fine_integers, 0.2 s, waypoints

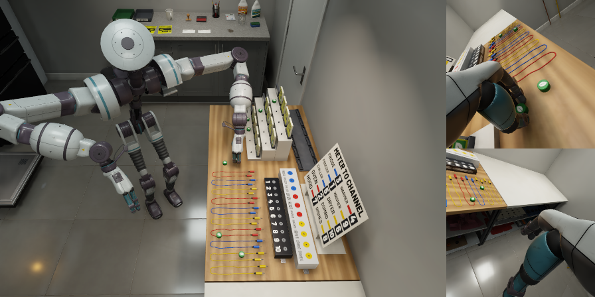R 578 -308 1097, 0 0 -100, 100 0 0, 119, tips 21 -14 152, 30 130 154, 6 130 155. L 531 365 871, 3 -1 -100, -81 58 -3, 22, tips 21 -33 153, 30 -76 154, 6 -75 155. Base. Camera 1394 -394 2194, -54 41 -73, 59 81 1
57817,-30829,109692,22227,22202,4,11900,2127,-1356,15191,2996,12957,15361,573,13026,15452,53110,36478,87113,-14218,27728,-386,2166,2133,-3314,15295,3021,-7578,15441,562,-7461,15505,0,0,0

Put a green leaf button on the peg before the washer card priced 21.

57846,-30775,109711,22230,22201,-1,11900,2125,-1353,15192,2996,12954,15362,572,13023,15453,53123,36597,86873,-14209,27693,-464,479,2231,-4874,14947,2915,-6402,15147,563,-7227,15295,0,-1,1
